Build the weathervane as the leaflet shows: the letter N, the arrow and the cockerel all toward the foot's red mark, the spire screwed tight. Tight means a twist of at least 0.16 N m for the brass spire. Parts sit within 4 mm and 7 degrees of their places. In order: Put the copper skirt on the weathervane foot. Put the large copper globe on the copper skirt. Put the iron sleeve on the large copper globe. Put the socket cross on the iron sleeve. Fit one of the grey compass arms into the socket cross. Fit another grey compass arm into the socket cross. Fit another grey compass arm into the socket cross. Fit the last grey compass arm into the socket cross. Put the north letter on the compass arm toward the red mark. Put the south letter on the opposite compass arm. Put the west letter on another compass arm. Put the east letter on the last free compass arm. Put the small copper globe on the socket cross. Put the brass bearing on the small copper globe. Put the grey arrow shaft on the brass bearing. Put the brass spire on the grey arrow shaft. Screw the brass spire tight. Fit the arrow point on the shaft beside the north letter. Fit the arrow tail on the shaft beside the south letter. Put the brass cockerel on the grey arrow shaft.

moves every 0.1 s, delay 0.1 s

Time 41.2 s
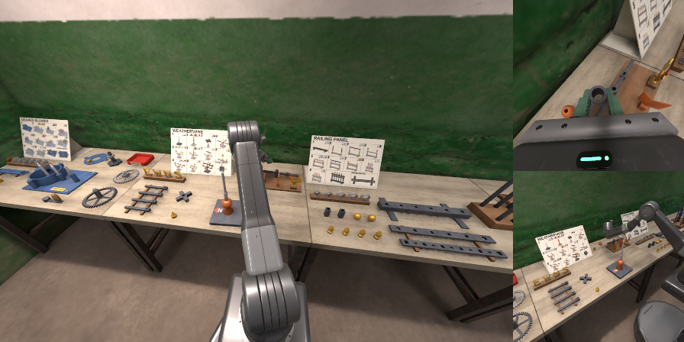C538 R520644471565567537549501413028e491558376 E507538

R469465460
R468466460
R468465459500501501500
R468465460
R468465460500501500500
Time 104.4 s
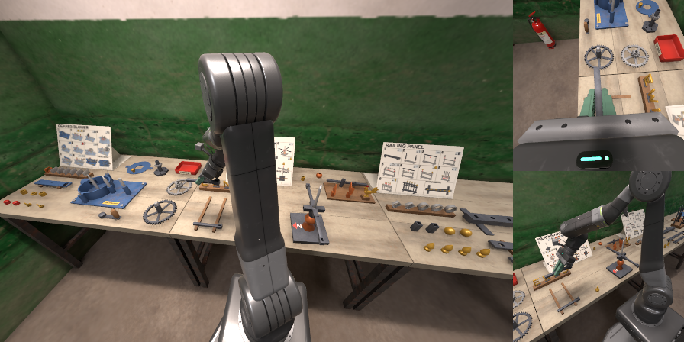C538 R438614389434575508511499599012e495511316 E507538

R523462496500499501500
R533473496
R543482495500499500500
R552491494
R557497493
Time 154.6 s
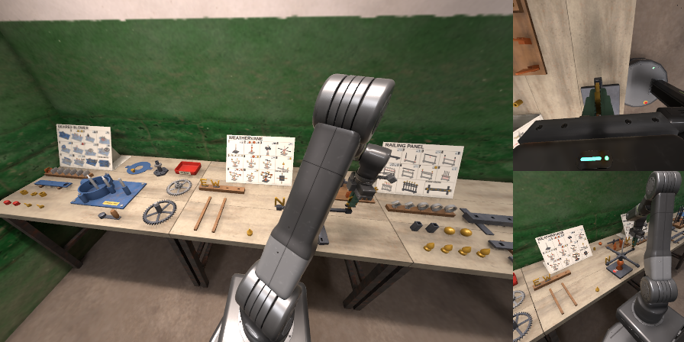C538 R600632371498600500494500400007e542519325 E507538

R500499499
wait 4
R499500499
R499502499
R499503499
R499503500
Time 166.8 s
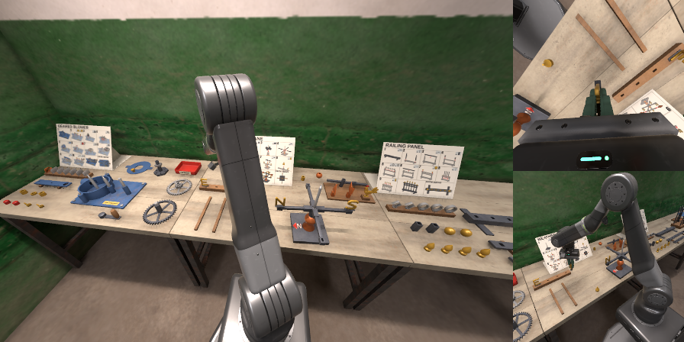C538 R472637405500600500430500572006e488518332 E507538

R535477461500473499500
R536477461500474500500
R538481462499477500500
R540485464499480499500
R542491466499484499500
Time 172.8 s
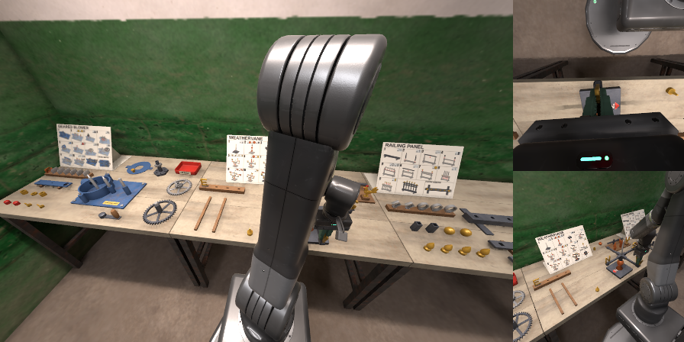C538 R561638337500600502400500506006e517507299 E507538

hold
hold
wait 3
R499496499
R499491499
R500482499
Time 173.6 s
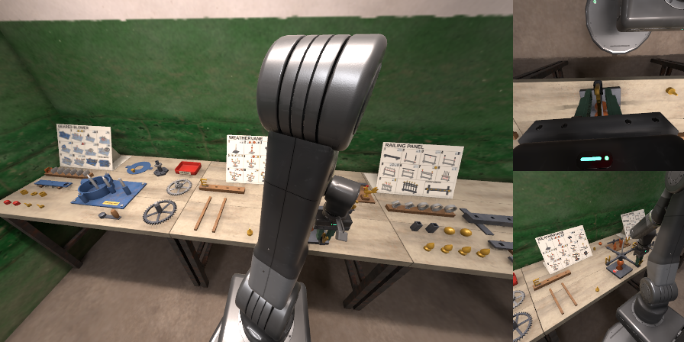C538 R561637337500600502400500506024e517506298 E507538

R499476500500500500510
R494474504499502500500
R487475510499504500500
R476483518498508500500
R466491526497512501500
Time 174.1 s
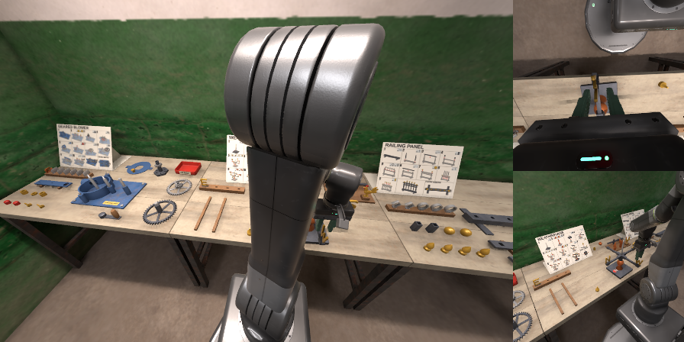C538 R560627338500600501400500508030e510505288 E507538

R459497532496514501500
R455499535496515501500
R453500536497515502500
R453500535497515503500
R454501535496516503500
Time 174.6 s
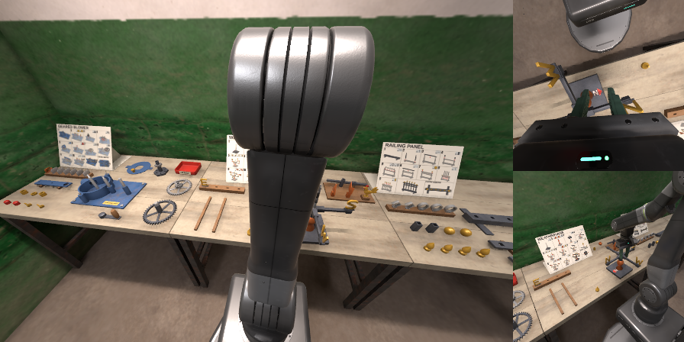C538 R537623355499600495406501534034e510506292 E507538

R454501536497516503500
R453500536497516503500
R453500536497516503500
R453502536497515504500
R454503536497515504500
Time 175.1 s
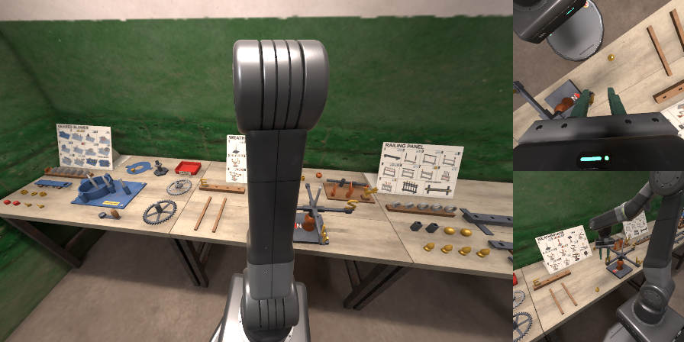C538 R514622373494599489418501558034e506508308 E507538

R454506536498516504500
R454509535498516504500
R455512535498516504500
R456515535498516505500
R456518535499516505500
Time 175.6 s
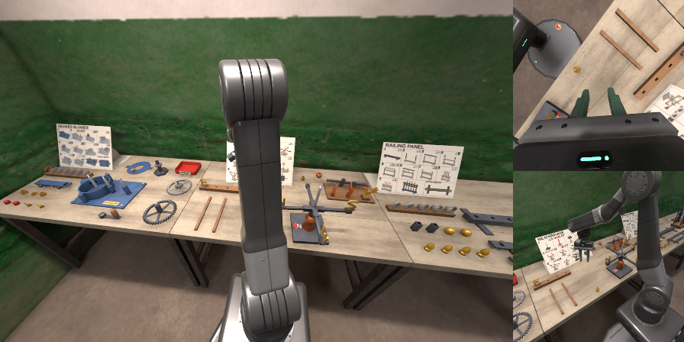C538 R489625392485598487438501579034e498514326 E507538

R456520534499516504500
R456520534499515504500
R457520535499515505500
R457520535500516505500
R457520535500516505500
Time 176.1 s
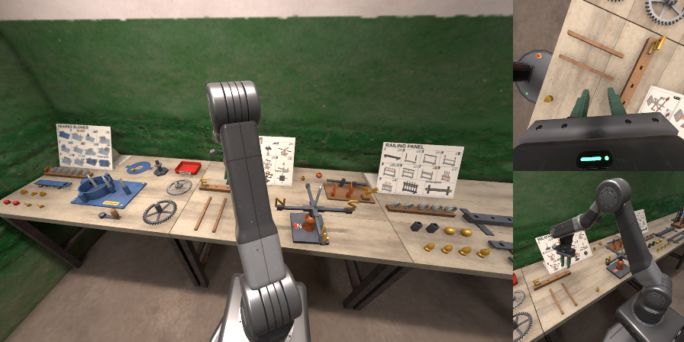C538 R462636413474596490466501594034e488525344 E507538

R457520535500516505500
R458520535500516505500
R460519534501515505500
R463517531501514505500
R469514527501512504500
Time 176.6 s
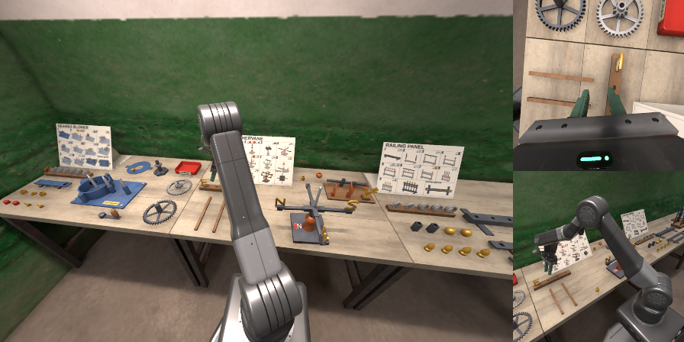C538 R441646430465594497492500600034e477540357 E507538

R475512522501510503500
R481509516501508502500
R488506511501505502500
R494502506501503502500
R498501502
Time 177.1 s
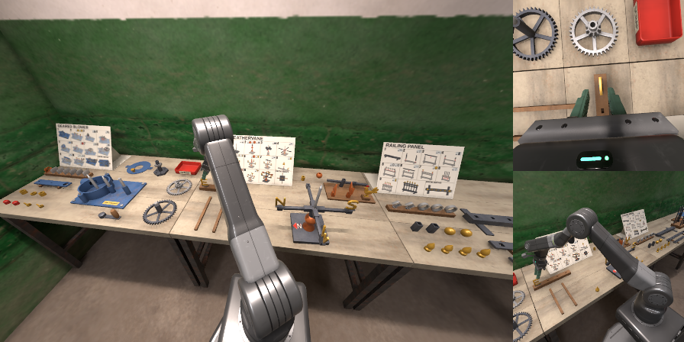C538 R426653442461592504511500599034e470550363 E507538

hold
hold
hold
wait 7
R501501499
R500505499
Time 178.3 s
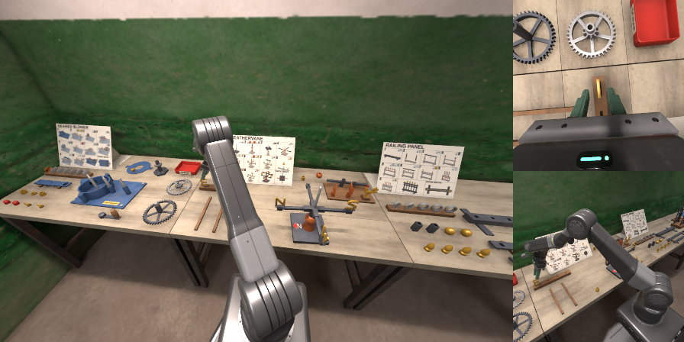C538 R424654443460591506513500599034e470550363 E507538

R499510499
R498515499
R498519499
R497522500500499500500
R497521500
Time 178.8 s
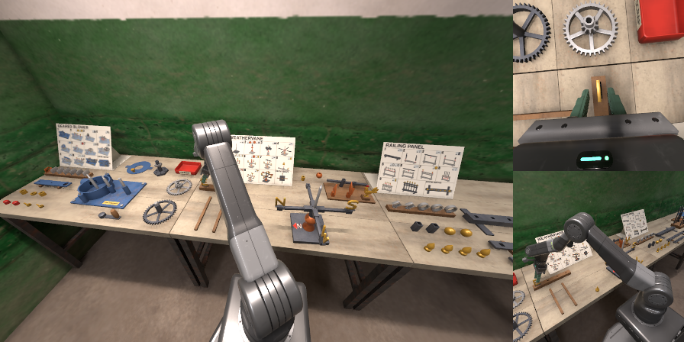C538 R423662443460591505513500599034e468554365 E507538

R498520500
R499513499500500500500
R499507499
R500502499
hold
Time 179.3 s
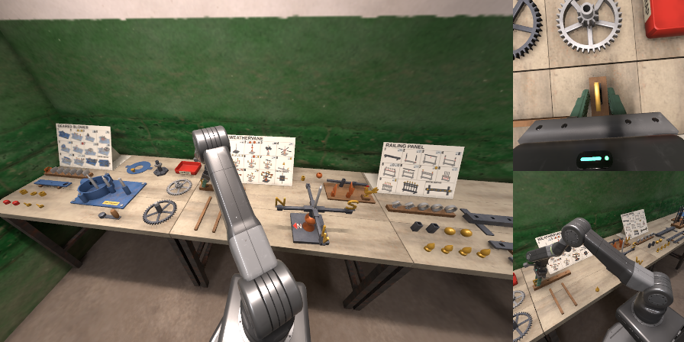C538 R422670443460591505512500599034e466560368 E507538

hold
R500498499500500500466
hold
hold
R501499499
hold
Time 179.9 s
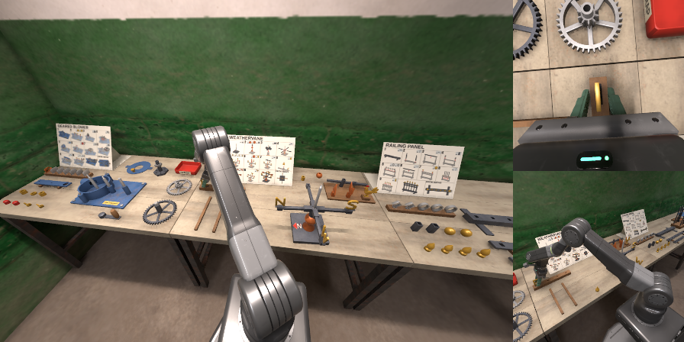C538 R422670443460591505512500599024e466560368 E507538

hold
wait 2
R501496499
R501493499
R501487499
R501482499
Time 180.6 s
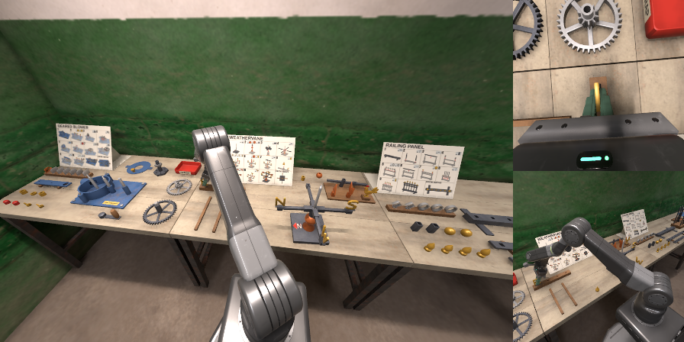C538 R422669443460591505512500599006e466559368 E507538

R502478499500499500500
R506477498500498500500
R518477496500495500500
R531481493500490500500
R545483490500485500500
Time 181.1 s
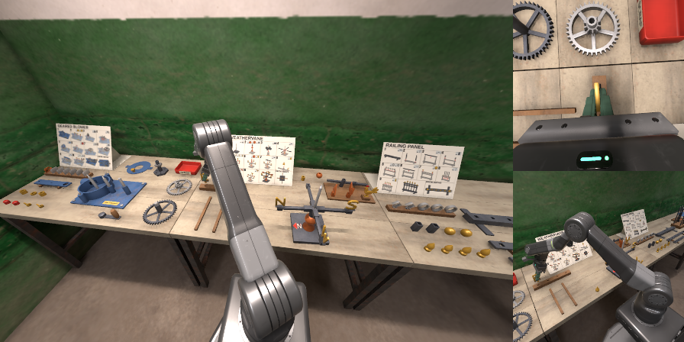C538 R424659443460591504509500600006e470553365 E507538

R554485488500483500500
R558486487499482500500
R558487487499481500500
R559487487500481500500
R559486487500481500500
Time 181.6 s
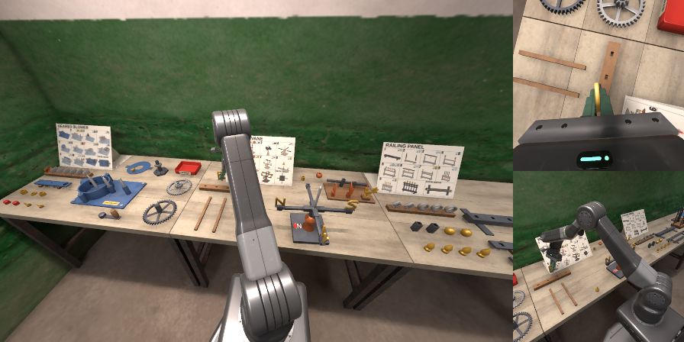C538 R454651437460591491477500597006e485545365 E507538

R559486487499481499500
R559487487499481499500
R560487488500481500500
R560487488500481500500
R560486487500481499500
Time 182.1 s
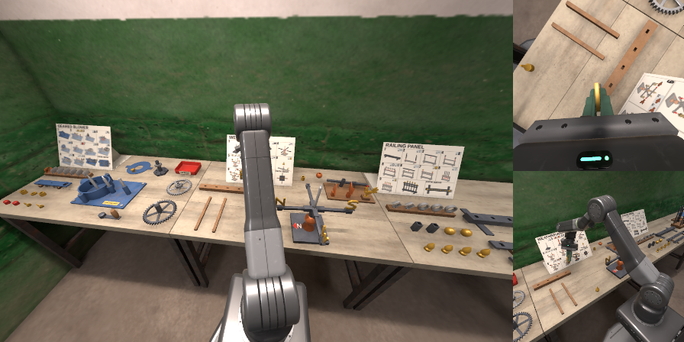C538 R486644430466591477444500583006e500541364 E507538

R559486487500481499500
R559487488499481500500
R560487488499481500500
R560487488500481499500
R560487488500481499500
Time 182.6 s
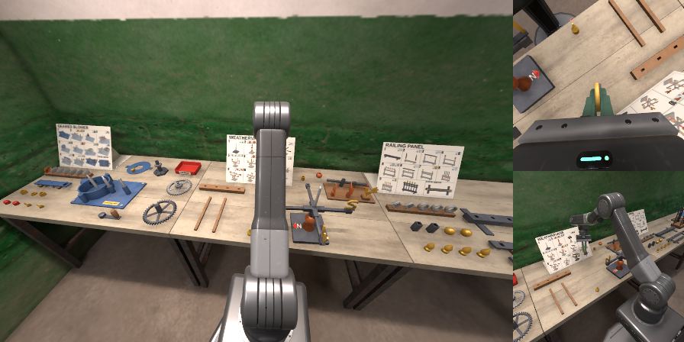C538 R518637424476591467419500558006e512539363 E507538

R560488489500481499500
R559490489500482499500
R557492489500483499500
R553495490500483499500
R546498492500485499500
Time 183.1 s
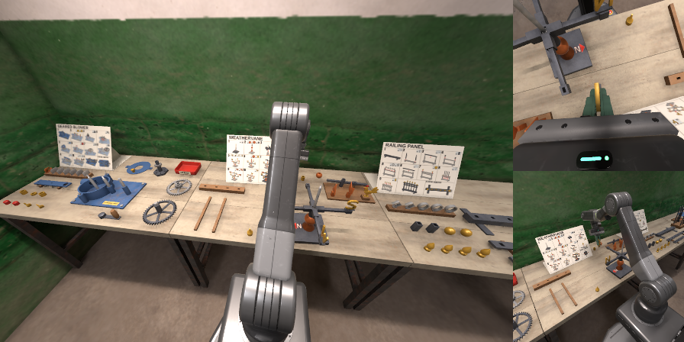C538 R550631418489591461404500527006e524540362 E507538

R537499493500488499500
R527499495500492500500
R518499496500494500500
R510500498
R504500499500498499500
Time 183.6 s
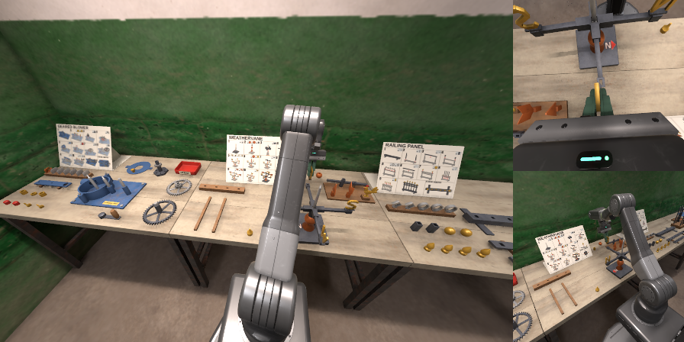C538 R568630415497591460400499507006e531542362 E507538

R501499499
hold
hold
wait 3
R498500500
hold
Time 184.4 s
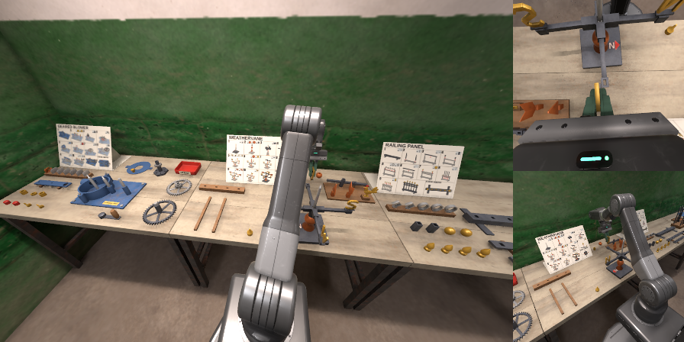C538 R570630415498591460400500506006e531542362 E507538

hold
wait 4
R498499497
R497499495499500500500
R495500492
R493501489499500500500
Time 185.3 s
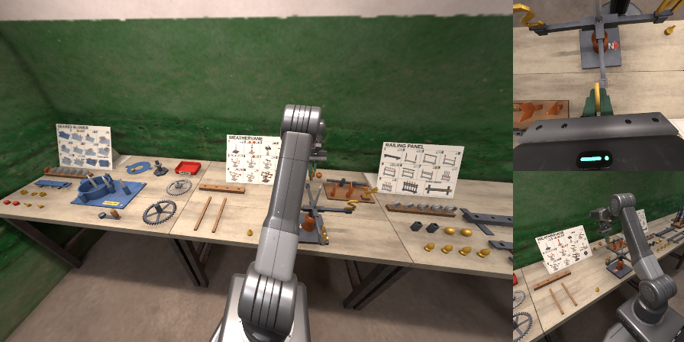C538 R569630415498591459400500506006e531542362 E507538

R493501488499500500500
R493502489499500499500
R495502493499500500500
R497502496499500500500
hold
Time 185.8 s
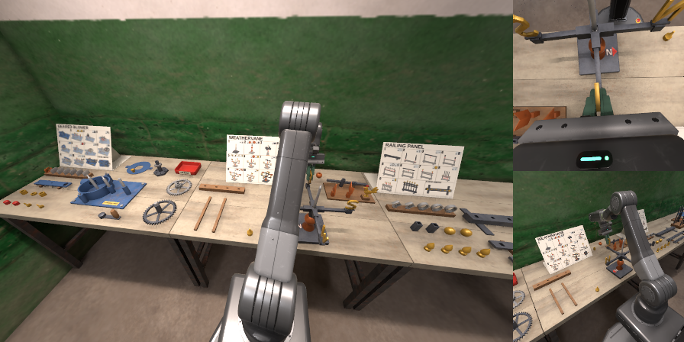C538 R566632410498591458400501505006e529539360 E507538

hold
hold
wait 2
R499501499
R499502499
R500503499
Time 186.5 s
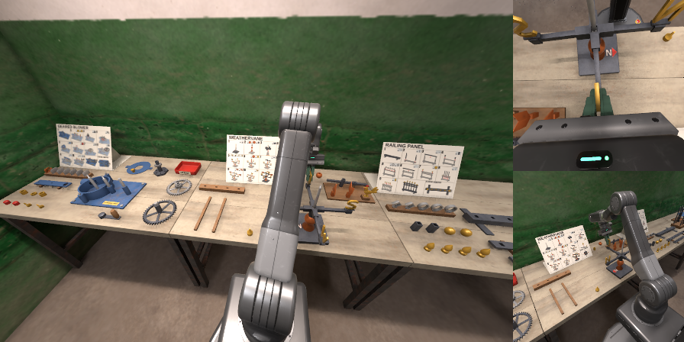C538 R566633409498590457400501506006e529539360 E507538

R500504499
R500504499
R499504499
R499505498
R499505498
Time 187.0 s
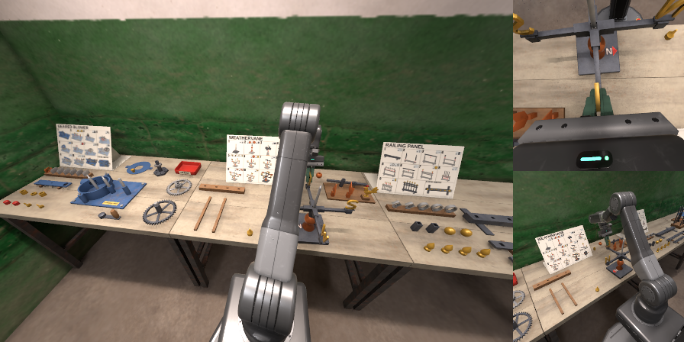C538 R566635409498590457400501506006e529540361 E507538

R500505498
R500504498
R499502499
hold
hold
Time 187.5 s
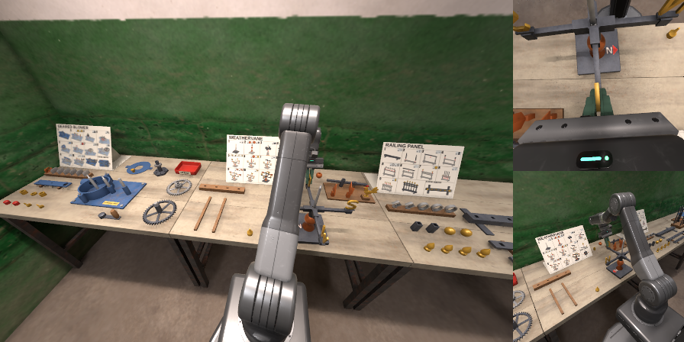C538 R566637409498590457400501506006e530540362 E507538

hold
R500499498500500500518
hold
hold
R499500499
hold
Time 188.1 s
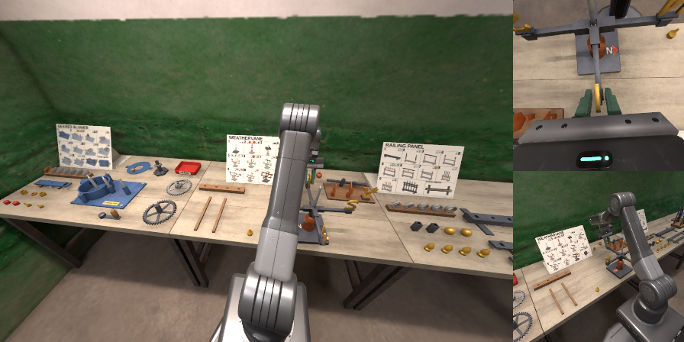C538 R566637409498590457400501505024e530540361 E507538

hold
hold
hold
R500496501
R500492503
R500485506
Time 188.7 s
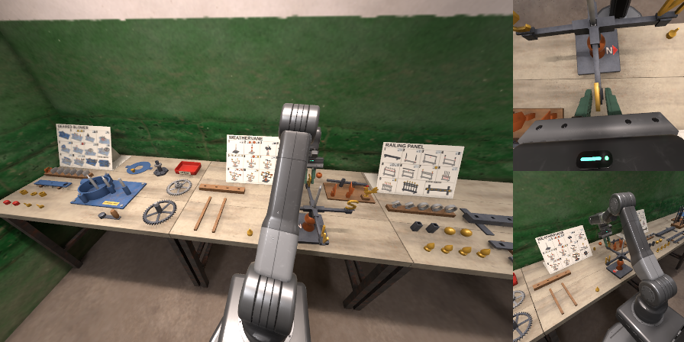C538 R566637409498590457400501505024e530540362 E507538

R500479509
R500474511
R500470512
R500464509
R500462505
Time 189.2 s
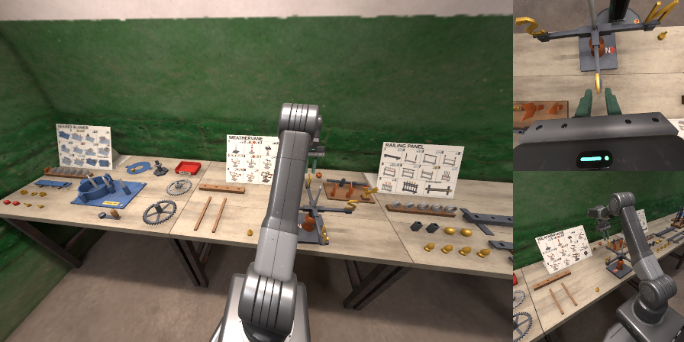C538 R566623416499590457400501505024e529540362 E507538

R499469502
R499481500
R499491499
R500497499
hold
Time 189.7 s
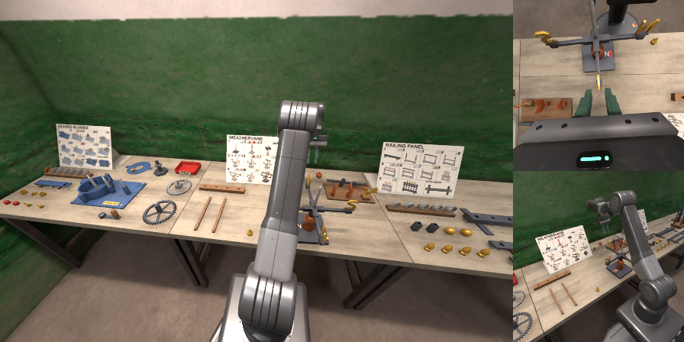C538 R566612417498590457400501505024e528538360 E507538

hold
B500499500
B500491500
B500477500
B499462500
B499452499
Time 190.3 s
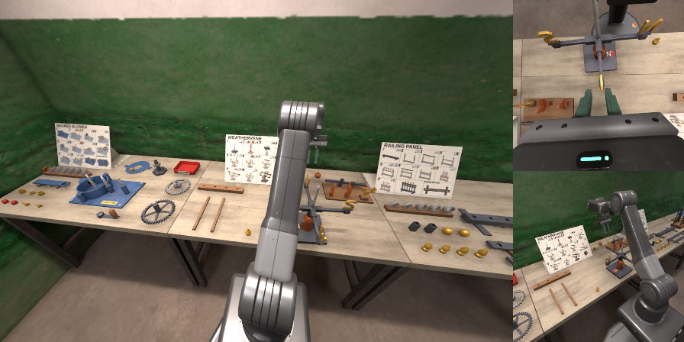C538 R566612417499590457400501505024e530538360 E507538

B499446499
B500446499
B500452499
B499462499
B499476500
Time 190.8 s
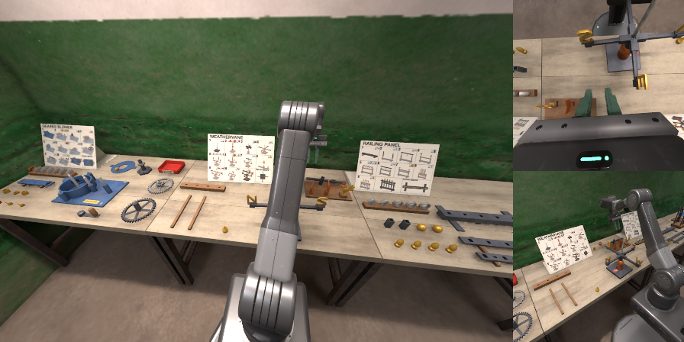C538 R566612417498590457400501505024e528538360 E507538

hold
hold
hold
hold
hold
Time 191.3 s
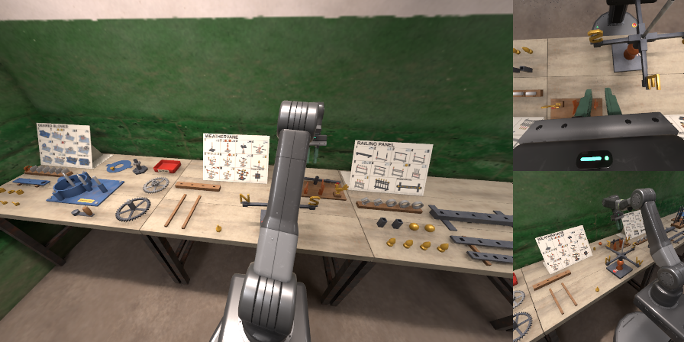C538 R566612417499590457400501505024e529538360 E507538

hold
R499499499
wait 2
R499502502501503500540
R499506506502507499540
R500511512504513499540
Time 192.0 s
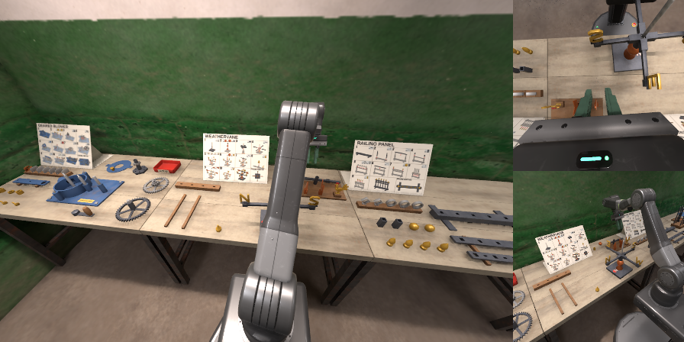C538 R566612417498591458400501507024e529539360 E507538

R500516517506518498537
R500520521507523497500
R500523525507526497500
R500524526506527497500
R500523525506528498500
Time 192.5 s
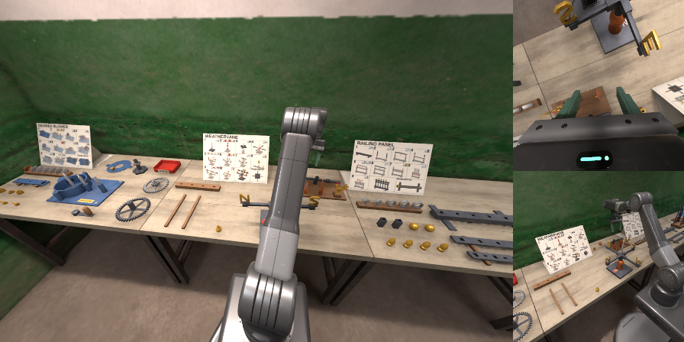C538 R566622428488595470410503543067e532545365 E507538

R500522525506528499500
R500522525505528500500
R500523525504528501500
R500522524504528501500
R500521524504528502500
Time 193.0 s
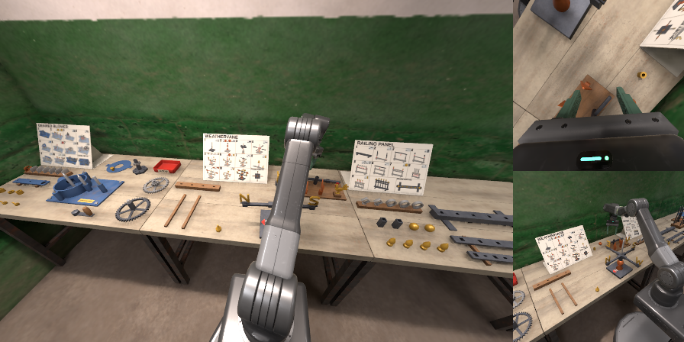C538 R566635442478597487444498583067e536554370 E507538

R500521524503528503500
R501521524502528504500
R500521524502528504500
R500520524502528505500
R500519524502527506500
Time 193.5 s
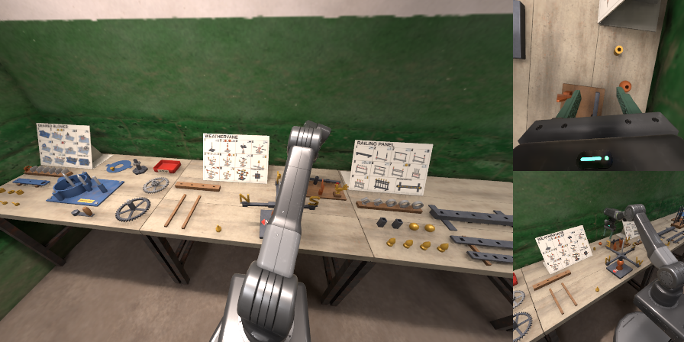C538 R566647456470595505495493600067e540563375 E507538

R501520523501527507500
R501520523501527507500
R500518522501526507500
R500516520501523508500
R501514517501520507500
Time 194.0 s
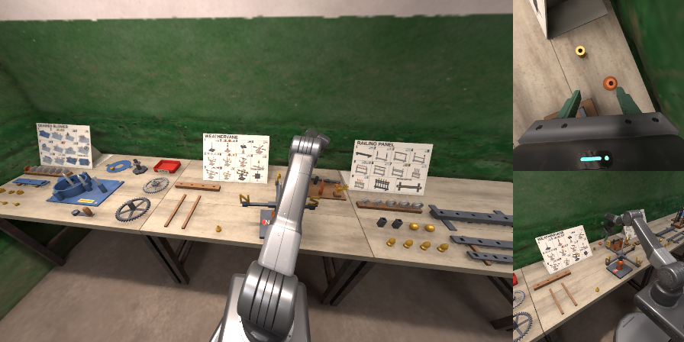C538 R567659469465591523546495589067e543573379 E507538

R501512514501517505500
R500508510501512504500
R500504506501508503500
R500502503501505501500
R499501501
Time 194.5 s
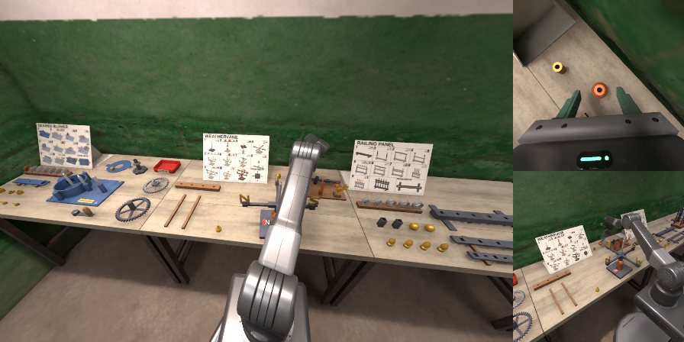C538 R567664476464587533568500573067e545579381 E507538

R499499500501500500500
hold
hold
hold
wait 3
R499502500
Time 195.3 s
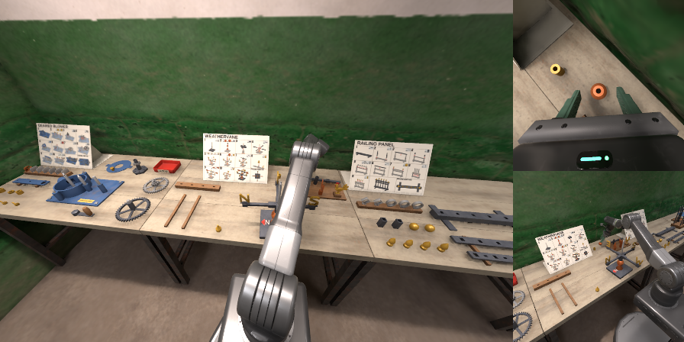C538 R567665477464587535570500571067e545579380 E507538

R498505500
R497511501
R497515501
R497519501
R496518502500501500500
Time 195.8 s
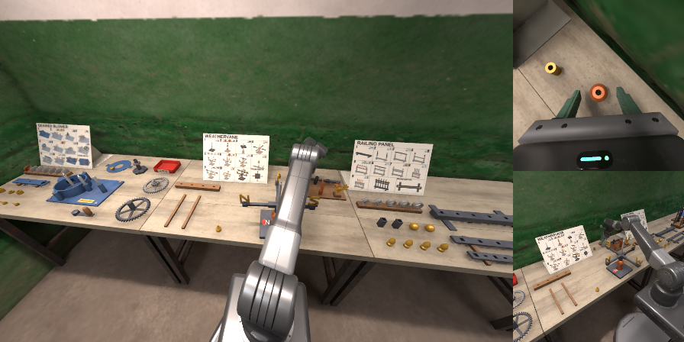C538 R567670477464587535570500571067e545582382 E507538

R497514501
R498507500500500500500
hold
R499500499
R499499499500500500460
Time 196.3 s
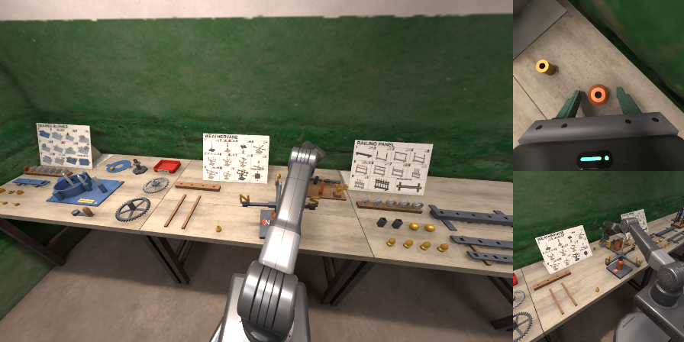C538 R566676478464587535570500571067e544587383 E507538

R499499500500500500460
R499499500500500500460
hold
hold
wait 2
R500499499500500500467
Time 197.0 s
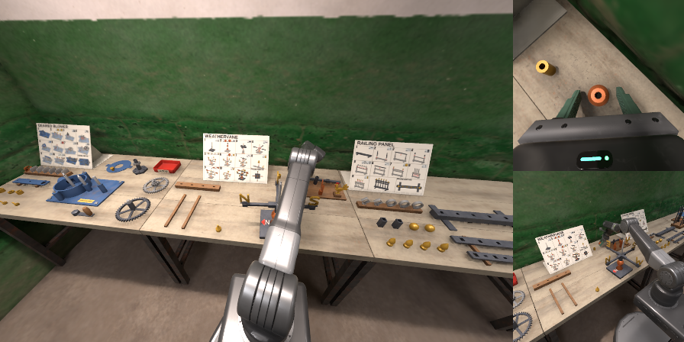C538 R566677478464587535570500571056e544587383 E507538

hold
hold
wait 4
R499496499
R499493499
R499487499
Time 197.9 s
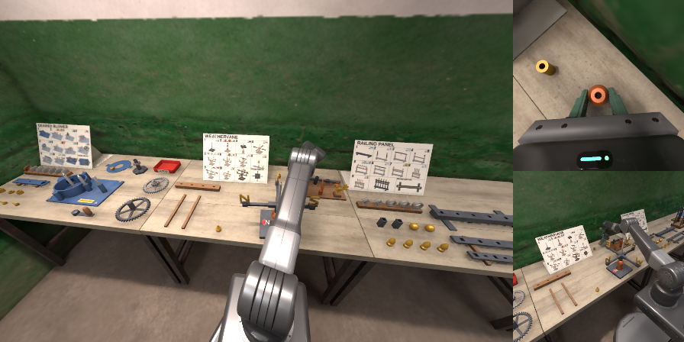C538 R566676478464587535570501571037e544587383 E507538

R499482497
R496477488
R493473478500499500500
R490470466500498500500
R487469456500497500500
